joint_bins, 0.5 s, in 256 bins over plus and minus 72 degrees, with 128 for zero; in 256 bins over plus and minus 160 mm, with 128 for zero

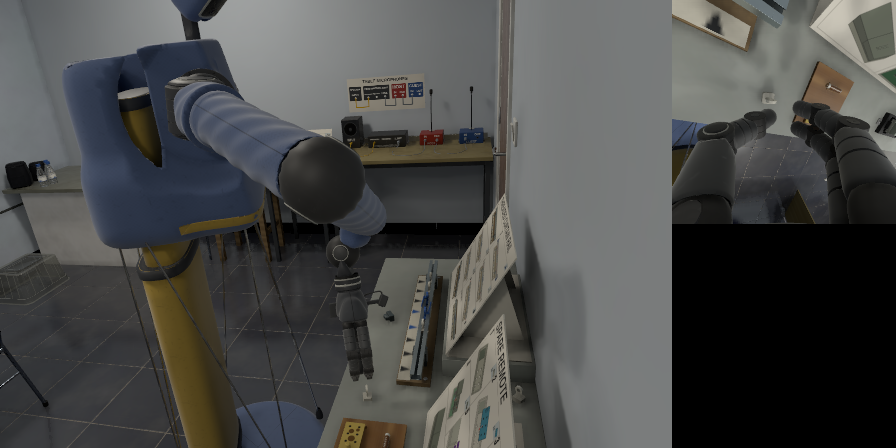R joints 83 67 -126 137 -84 -41 -102, 362 -495 89, 2 -37 -93, -3 -93 37, 19, tips 0 -22 177, 15 21 178, -15 20 178. Torso joints 839. Base. Camera 287 -1400 798, 6 93 -37, 99 -10 -10

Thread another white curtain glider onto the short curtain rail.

130 123 122 126 130 127 99 33 128 128 128 128 128 128 128 128 128 128 128 128 128
